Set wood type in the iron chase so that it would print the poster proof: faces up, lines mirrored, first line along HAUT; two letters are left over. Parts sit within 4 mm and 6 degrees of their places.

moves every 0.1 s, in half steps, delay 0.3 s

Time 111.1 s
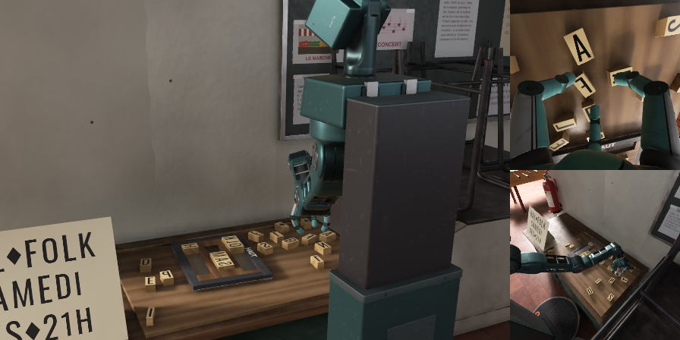C517 R547676679517597485479489403069t500457652i536521652m463521652e538626605

hold
R499512502
R500524503
R502530501
R502530501
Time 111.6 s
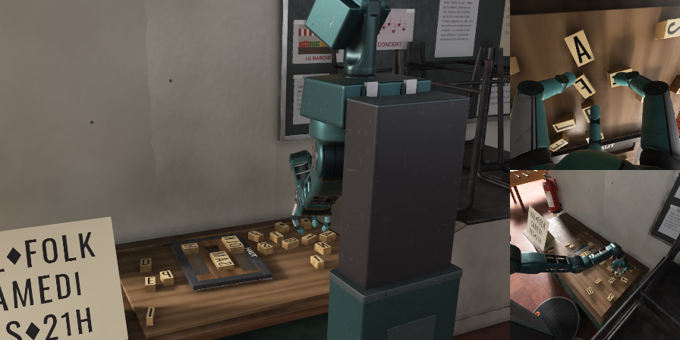C517 R548676679517597485480489403069t500457652i536521652m463521652e539626605

R500526500
R498516499t500502500i498499500m502499500
R498508499t500508500i493496500m507496500
Rt500511500i490494500m510494500
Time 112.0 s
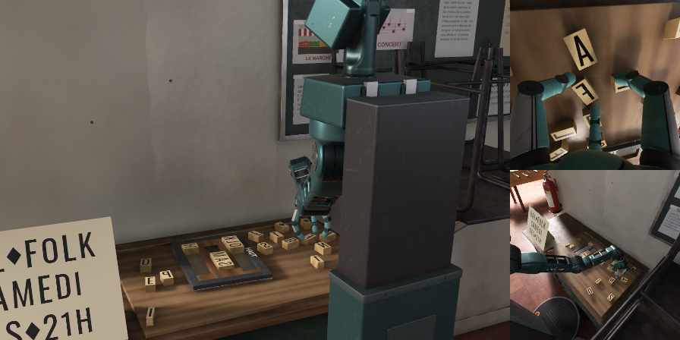C517 R548682679517597485480488403069t500457652i536521652m463521652e539626605

Rt500501500i499499500m501499500
Rt500503499i496498499m504498499
hold
Rt500505499i496497499m506497499
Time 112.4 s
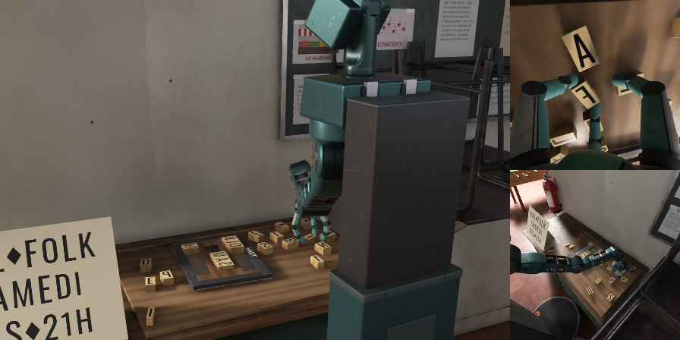C517 R548684679517597485480489403057t500464652i531518652m468518652e539626605

hold
R498500499
R497500497t500503500
R497498497
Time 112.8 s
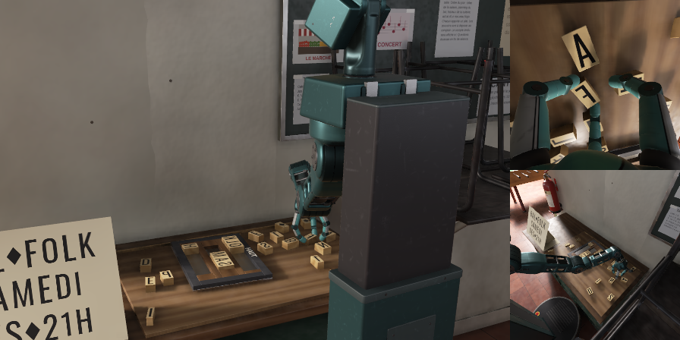C517 R548684679517597485480489403053t500464652i528516651m469518652e539626604

R498484499
R498468499
R494454498500502500500
R485450493498504499500
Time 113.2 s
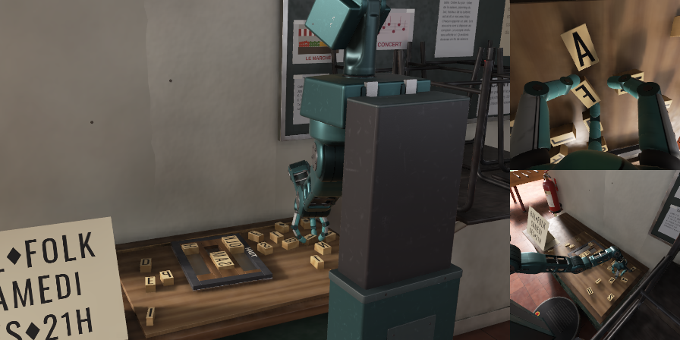C517 R547684679517597485480489403051t500464652i527515651m470517652e539626604

R463462485497510497500
R438482474495516496500
R413494464495522496500
R397498455495526496500
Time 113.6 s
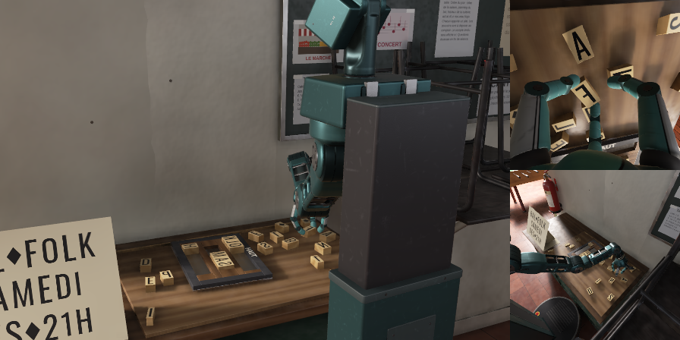C517 R546675678517597485479489403051t500464652i527515651m470517652e538626604

R389500449497528495500
R387500445498528493500
R390498442504526493500
R392496442506526492500
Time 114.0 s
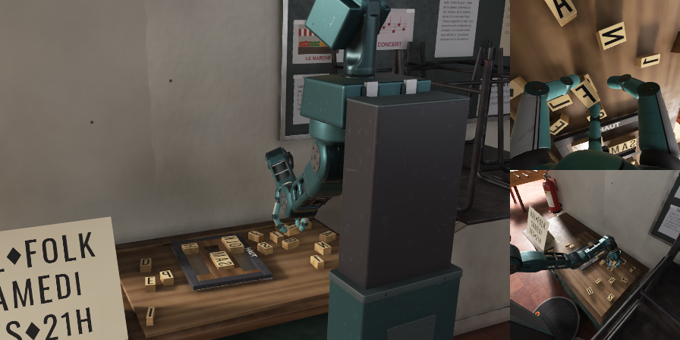C517 R529673670517596480464487408051t500464652i527515651m470517652e527627602

R397498440506524492500
R406500445508522494500
R426504454509518495500
R449506465505512497500
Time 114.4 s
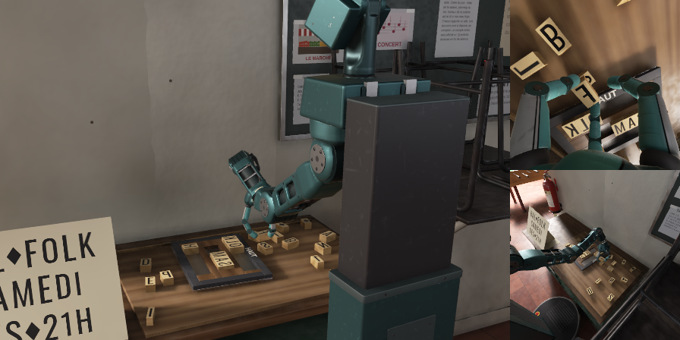C517 R505672657517596479445492417051t500464652i527515651m470517652e513628597

R471508481501506498500
R490508494
R498506499500500500500
R500502500
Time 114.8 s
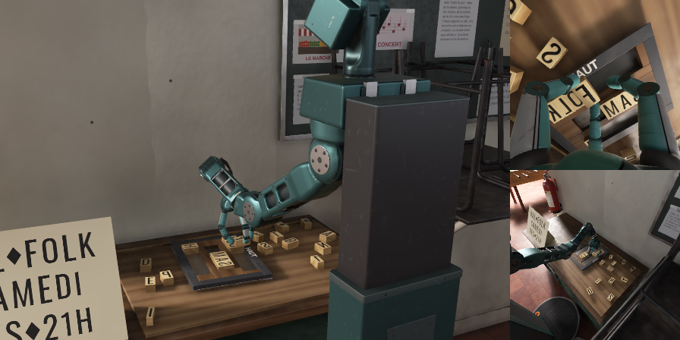C517 R488673647519597482434499425051t500464652i527515651m470517652e503628591

hold
hold
hold
R502508501499500502500
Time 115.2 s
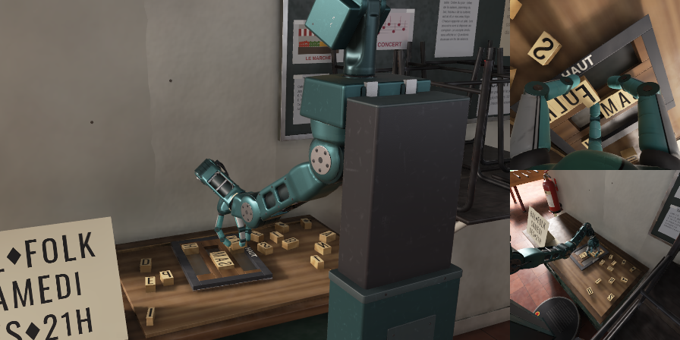C517 R487674646519597483434500425051t500464652i527515651m470517652e502628590

R502518504497502500500
R500522503
R500520500
R498514499
R497506500500500503500
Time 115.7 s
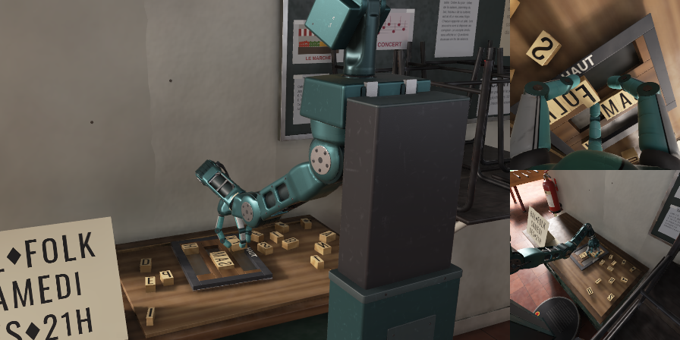C517 R487675646519597482433499425051t500464652i527515651m470517652e503627591

R499500502499500507500
R502502501497500510500
R503506503494500513500
R505508504494500516500
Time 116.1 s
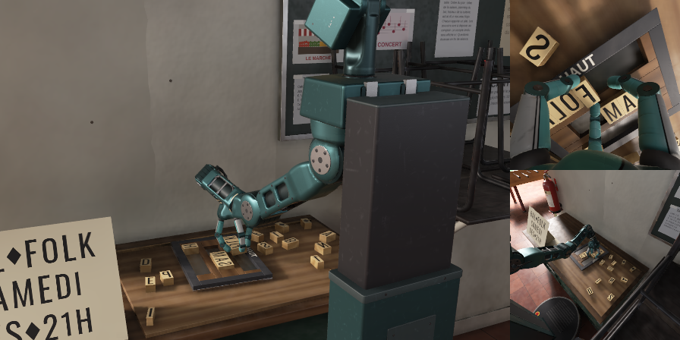C517 R486679647518597481433498426051t500464652i527515651m470517652e503627591

R503508505
R502508504499500504500
R499506504
R500502503t500503499m502498499
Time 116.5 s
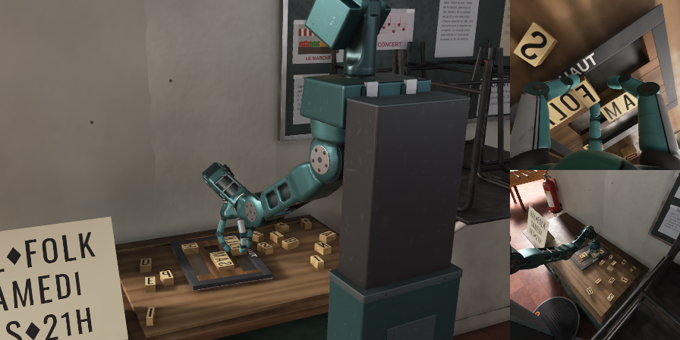C517 R487680647509597478434489426051t500464653i527515651m470517652e506628592

R500502503t500501500m501499500
Rt500499500i501500500m499500500
Rt500498500i501501500
Rt500497500i502501500m499501500
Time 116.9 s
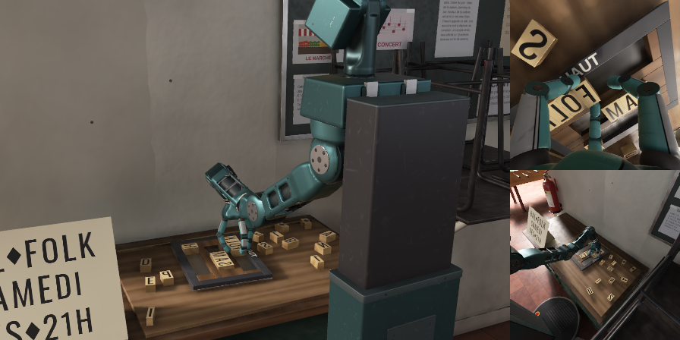C517 R487681648507597477434487426051t500465652i527515651m470517652e506628593

Rt500497500i502501500m499501500
hold
Rt500497501
Rt500497501m499501500
hold
Rt500497501
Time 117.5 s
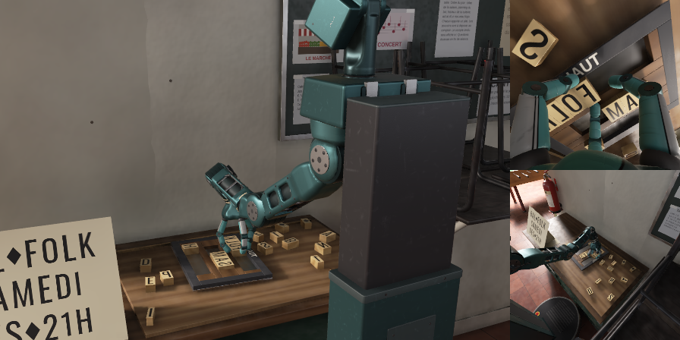C517 R487681648507597477434487426055t500463652i528516651m468518652e506628593

R500502500t500497501
Rt500496501
R500500500
R500490500
R498478499500498500500
R491472492500494500500t500502500i502501501
R480476483502486501500t500500499i506503501m497501500
R459486468502472504500t500498499i508504501m496502500
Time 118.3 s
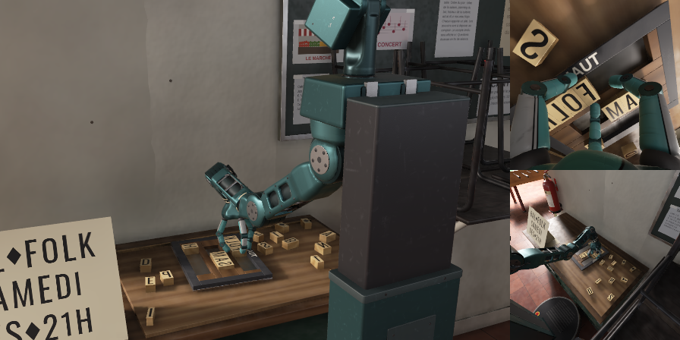C517 R487680648507597477434488426058t500459653i529517651m467519652e506628593

R440496453502458504500
R425500440503448505500
R416502432504442508500
R411502429504438508500
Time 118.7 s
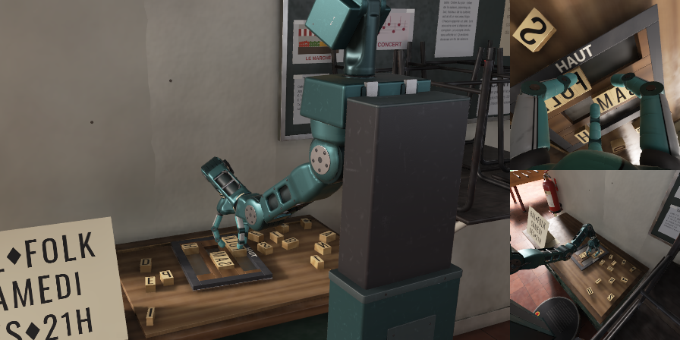C517 R482676644508598479443487419063t500459653i533519652m466520652e505630589

R412502427503436505500
R414502428503436505500
R413500430502438507500
R414500428503438505500
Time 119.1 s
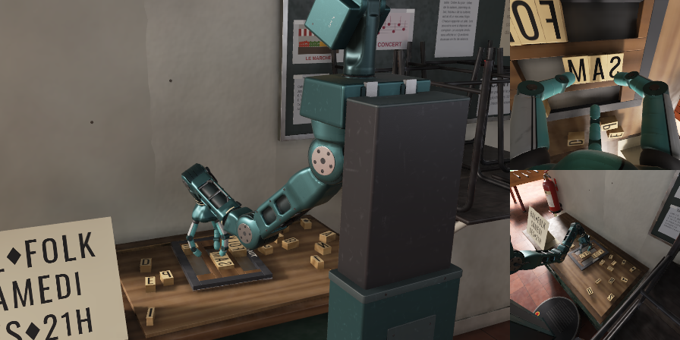C517 R465676630511598486483488402068t500457652i536521652m464521652e500637577

R416502430503438505500
R423502436503444505500
R434502445502452504500
R454500462502464501500
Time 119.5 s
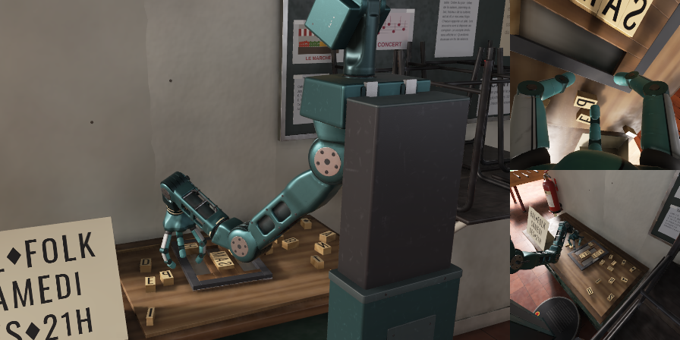C517 R448676617512599494525491404068t500457652i536521652m464521652e495640566

R472500477502478501500
R486500488
hold
hold
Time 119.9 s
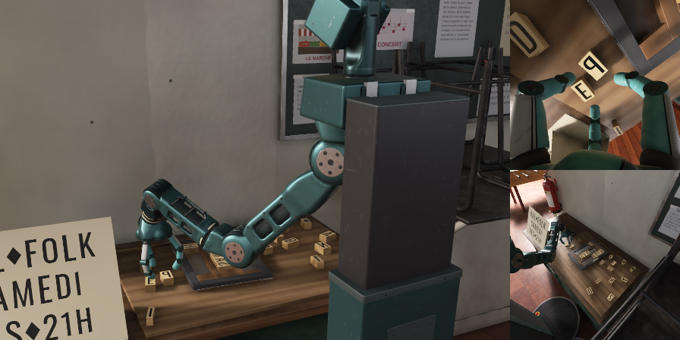C517 R433676603511599501561494421068t500457652i536521652m464521652e492640560

hold
hold
R501512498499502502500
R503524497
R503530497500502500500
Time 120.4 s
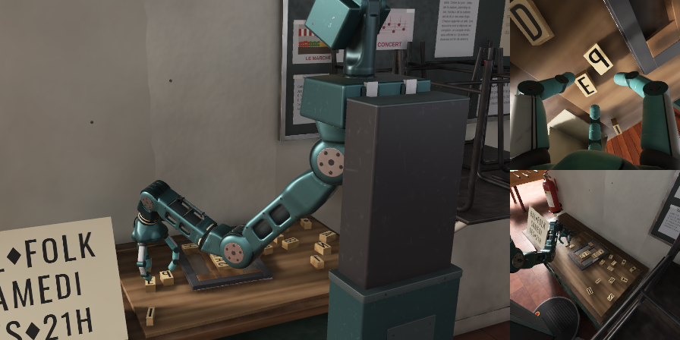C517 R430676601511599502566495425068t500457652i536521652m464521652e491640560

R500530500500502500500
R500524500
R500516500t500502500i498499500m502499500
R500508500t500508500i493496500m507496500
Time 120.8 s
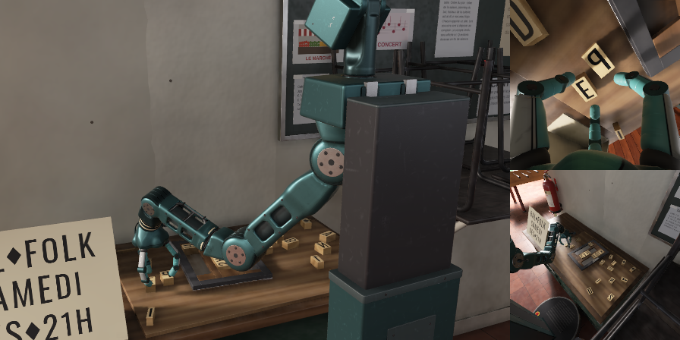C517 R430681601510599502565494424068t500457652i536521652m464521652e493642559

Rt500512500i490494500m510494500
R500500500t500502500i499499500m501499500
Rt500502499i496498499m504498499
hold
